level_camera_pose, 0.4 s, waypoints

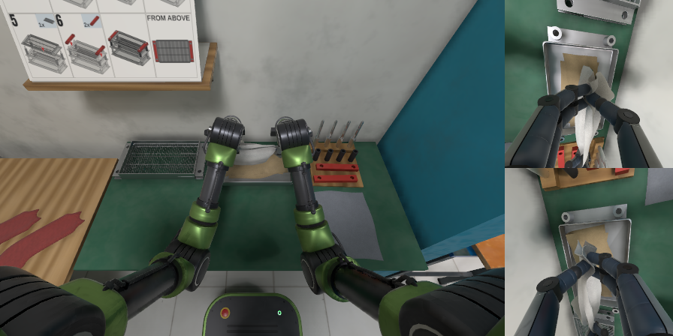R 103 625 524, 0 97 25, 0 25 -97, 0, tips 0 -6 146, 12 5 148, -12 5 147. L -65 624 529, 0 97 25, 0 -25 97, 0, tips 0 4 146, 12 -6 147, -12 -5 148. Base. Head 0 55. Camera 1573, 0 82 57, 100 0 0
R526656381500597525500525403000t500500500i500500500m500500500 L484656382500597525500475597000t500500500i500500500m500500500 B500500500 E500500

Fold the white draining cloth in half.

R525648372500597524500524403001t500526485i500479488m500479489 L483647373t500474484i500520489m500522488
